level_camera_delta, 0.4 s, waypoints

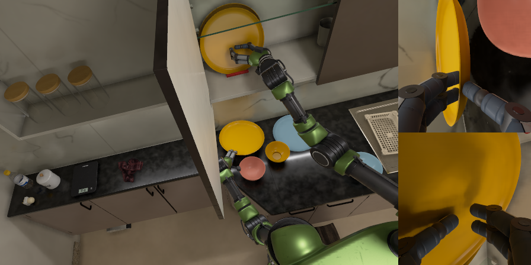R 16 764 894, -77 8 63, -63 0 -78, 14, tips 0 -16 145, 12 15 146, -12 15 147. L -45 1374 722, 38 47 79, -21 88 -43, 0, tips 0 5 143, 12 -11 147, -12 -10 147. Base. Camera 1474, -15 83 54, 98 18 0

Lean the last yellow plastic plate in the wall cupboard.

R493495532500500500501t500499501i500500500m500500500 L497469493508501496500t500479488i500524487m500522488
